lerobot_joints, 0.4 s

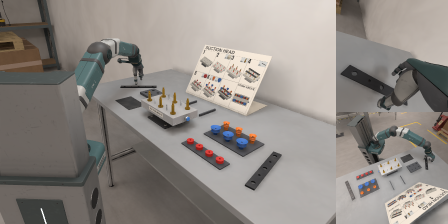R joints 11 51 54 38 0, 801 -134 46, 0 0 -100, 98 -20 0, 50, tips 15 2 125, 15 90 125, 6 43 74. Torso joints 479. Base. Camera -639 -385 511, 90 4 -43, 4 -100 -1
{"j1.pos": 11.4, "j2.pos": 50.9, "j3.pos": 53.9, "j4.pos": 38.3, "j5.pos": 0.1, "grip.pos": 52, "thumb_x.pos": 15.0, "thumb_y.pos": 2.0, "thumb_z.pos": 124.6, "index_x.pos": 15.2, "index_y.pos": 90.4, "index_z.pos": 124.6, "middle_x.pos": 6.0, "middle_y.pos": 43.4, "middle_z.pos": 74.2, "t1.pos": 479.5, "forward.pos": 0.0, "left.pos": 0.0, "turn_left.pos": 0.0}

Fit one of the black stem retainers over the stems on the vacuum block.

{"j1.pos": 11.5, "j2.pos": 51.0, "j3.pos": 53.9, "j4.pos": 38.1, "j5.pos": 0.1, "grip.pos": 29, "thumb_x.pos": 16.4, "thumb_y.pos": 17.5, "thumb_z.pos": 106.2, "index_x.pos": 16.6, "index_y.pos": 77.4, "index_z.pos": 107.0, "middle_x.pos": 6.6, "middle_y.pos": 43.0, "middle_z.pos": 74.8, "t1.pos": 479.5, "forward.pos": 0.2, "left.pos": -0.1, "turn_left.pos": 0.0}
